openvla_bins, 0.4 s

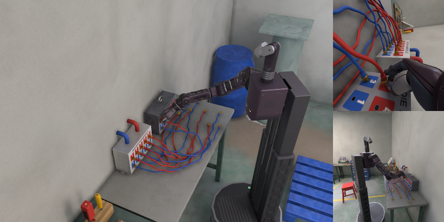R -18 60 2163, -57 43 70, -46 54 -70, 3, tips 8 38 99, 26 52 107, 6 55 107, -9 36 47, -19 35 42. Base. Camera 1508, -3 -78 -62

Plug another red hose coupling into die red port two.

138 136 121 128 128 128 25 119 99 148 138 158 142 130 155 143 128 128 128 128 128 128 128 128 128
